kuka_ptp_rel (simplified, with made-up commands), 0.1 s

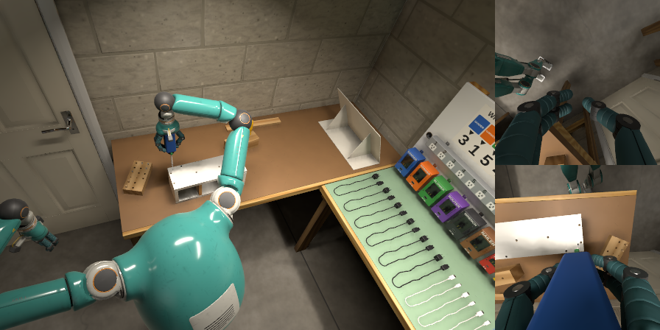R joints 135 78 -78 106 123 -105 -8, 410 -209 310, 0 -1 -100, 35 94 0, 35, tips 0 -26 145, 12 26 146, -12 27 146. L joints 141 106 -106 127 -69 90 79, 358 337 177, 1 0 -100, 84 54 1, 14, tips 0 16 146, 12 -15 147, -12 -15 147. Torso joints 431. Base. Camera -361 174 1234, 42 -49 -77, -65 -75 12

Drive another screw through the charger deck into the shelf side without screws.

R: PTP_REL {A1 -0.08, A2 0.08, A3 0.02, A4 0.32, A5 0.00, A6 0.16, A7 0.18}
R: GRIP(20.6)
L: PTP_REL {A1 0.02, A2 0.05, A3 0.01, A4 0.04, A5 0.00, A6 0.02, A7 0.00}
L: GRIP(14.4)
